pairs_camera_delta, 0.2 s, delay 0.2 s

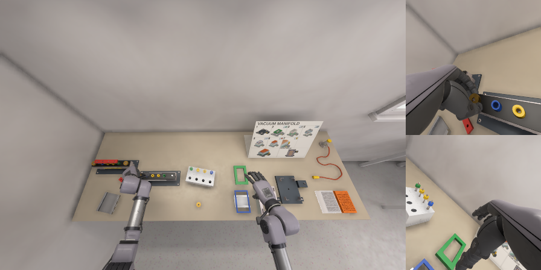R 255 269 717, -9 15 98, -25 -96 13, 96, tips 15 -12 123, 26 105 124, 5 106 125, -16 106 122, -40 102 103. L -399 249 844, 0 48 88, 65 67 -36, 20, tips 16 -28 124, 22 -62 125, 5 -64 125, -11 -40 63, -27 -38 57. Base. Head 0 62. Camera 968, 0 -47 -88

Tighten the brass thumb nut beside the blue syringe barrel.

R: position x=+0 y=+0 z=+0 rotation rx=+0.2 ry=+0.1 rz=+0.0 thumb thumb_x=+0 thumb_y=+0 thumb_z=+0 | L: position x=+0 y=+0 z=-1 rotation rx=+0.4 ry=+24.3 rz=+45.2 grip=-15 thumb thumb_x=+1 thumb_y=-27 thumb_z=-10 index index_x=-1 index_y=+11 index_z=-5 middle middle_x=+0 middle_y=+12 middle_z=-5 ring ring_x=+0 ring_y=+0 ring_z=-5 little little_x=+0 little_y=+0 little_z=-3 | base forward=+0 left=+0 turn_left=+0.0
